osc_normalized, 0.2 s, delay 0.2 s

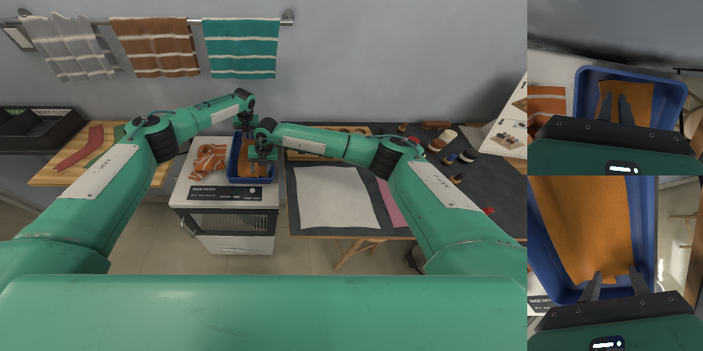R 609 17 806, 0 12 -99, -1 -99 -12, 50. L 810 80 823, 15 0 -99, -1 -100 -1, 12. Base. Head 0 52. Camera 132 0 1387, 61 0 -79, 0 -100 0

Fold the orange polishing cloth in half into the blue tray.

[-0.002, 0.004, -0.027, 0.000, 0.000, 0.000, 0.08, 0.000, 0.000, 0.000, 0.000, 0.000, 0.000, 0.78, 0.000, 0.000, 0.000, 0.000, 0.000]
